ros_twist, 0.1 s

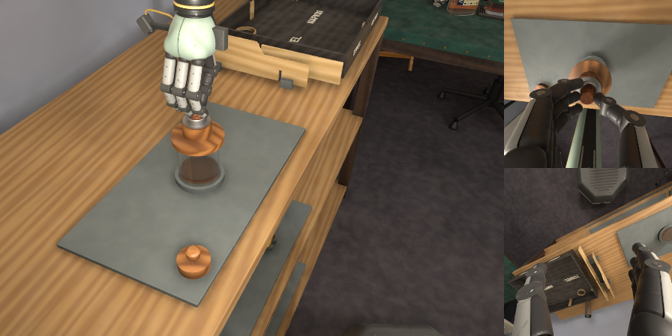R 450 -181 360, 0 0 -100, 0 100 0, 126, tips 0 -75 145, 23 74 147, 0 74 147, -23 74 147. L 508 237 175, -4 8 -100, 34 -94 -9, 19, tips 0 18 145, 23 -15 146, 0 -19 147, -23 -15 146. Base. Camera 6 613 576, 53 -54 -66, -70 -71 3

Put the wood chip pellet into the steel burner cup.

right_twist: {linear: {x: 0.000, y: 0.000, z: 0.000}, angular: {x: 0.00, y: 0.00, z: 0.00}}
right_gripper: {position: 0.126}
right_thumb: {thumb_x: 0.000, thumb_y: 0.000, thumb_z: 0.000}
right_index: {index_x: 0.000, index_y: 0.000, index_z: 0.000}
right_middle: {middle_x: 0.000, middle_y: 0.000, middle_z: 0.000}
right_ring: {ring_x: 0.000, ring_y: 0.000, ring_z: 0.000}
left_twist: {linear: {x: -0.001, y: -0.003, z: -0.019}, angular: {x: 0.00, y: 0.00, z: 0.00}}
left_gripper: {position: 0.004}
left_thumb: {thumb_x: 0.000, thumb_y: 0.000, thumb_z: 0.000}
left_index: {index_x: 0.000, index_y: 0.000, index_z: 0.000}
left_middle: {middle_x: 0.000, middle_y: 0.000, middle_z: 0.000}
left_ring: {ring_x: 0.000, ring_y: 0.000, ring_z: 0.000}
cmd_vel: {linear: {x: 0.000, y: 0.000}, angular: {z: 0.00}}
